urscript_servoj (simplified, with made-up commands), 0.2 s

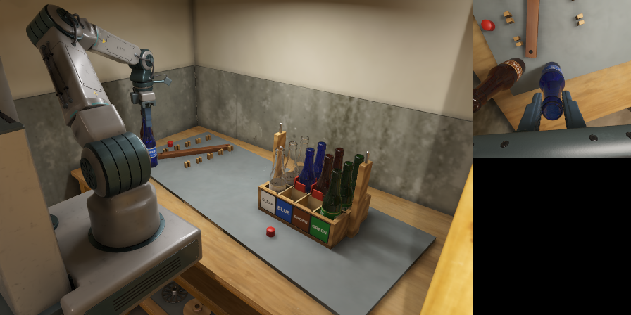R joints -85 50 -57 90 45 66 37, 420 427 1040, -1 0 -100, -33 -94 0, 27. Torso joints 604. Base. Camera -243 -594 1477, 67 59 -44, 66 -75 0
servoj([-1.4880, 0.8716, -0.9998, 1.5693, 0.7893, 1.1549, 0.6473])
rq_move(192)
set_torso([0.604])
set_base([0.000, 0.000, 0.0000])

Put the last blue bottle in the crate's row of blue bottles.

servoj([-1.4933, 0.8342, -1.0203, 1.5487, 0.7525, 1.2001, 0.6671])
rq_move(215)
set_base([0.000, 0.000, -0.0004])
